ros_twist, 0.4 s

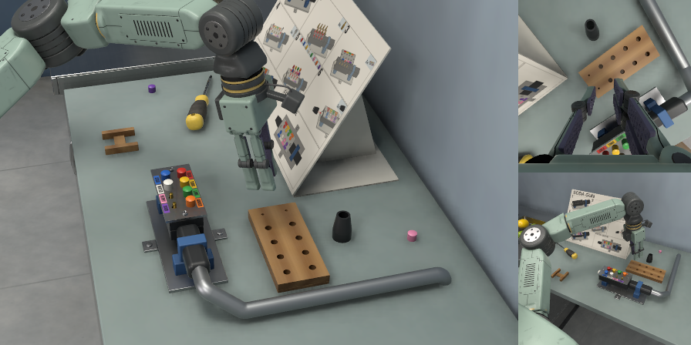R 785 -70 115, 17 -13 -98, -57 -82 1, 28. Camera 521 -1103 905, 19 78 -60, 97 -24 0

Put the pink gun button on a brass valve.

twist: {linear: {x: 0.226, y: -0.081, z: -0.020}, angular: {x: -0.20, y: -0.34, z: 0.28}}
gripper: {position: 0.028}
